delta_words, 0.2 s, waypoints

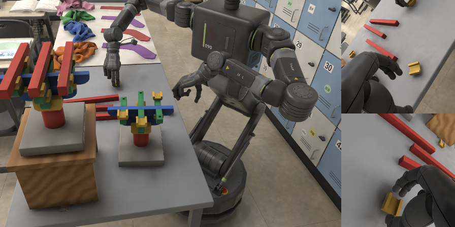R -227 742 1246, 0 100 0, 5 0 -100, 41, tips 15 18 124, 24 75 126, 6 74 126, -10 40 66, -21 39 60. L 105 658 994, 0 100 0, 96 0 -27, 58, tips 15 -10 124, 24 -83 126, 6 -83 125, -10 -40 66, -21 -39 59. Base. Camera 1571, 3 60 80, 100 -5 0

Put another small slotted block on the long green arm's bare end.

R left 1 down 13 near 1 tipaway 0 close 24t500510500i500494500m500494500r500500499l500500500 L right 0 open 1t500500500i500500500m500499500r500500500l500500500 B500500500
